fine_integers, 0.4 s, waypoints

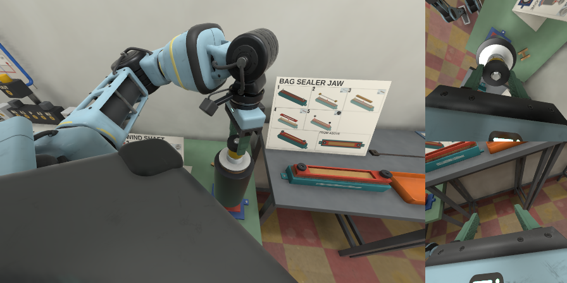R 432 -447 240, 69 44 -57, 55 -83 2, 78. L 385 208 386, 0 0 -100, 51 86 0, 53. Base. Head 46 45. Camera 148 58 660, 49 51 -71, 72 -69 0
43163,-44695,23971,-24668,-7588,-13013,7787,38462,20791,38582,-8296,-30285,-63,5266,0,0,0,8035,7839

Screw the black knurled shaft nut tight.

43166,-44694,23975,-24670,-7588,-13013,7787,38459,20785,38583,-8991,-30085,-65,3987,-7,4,0,8038,7837
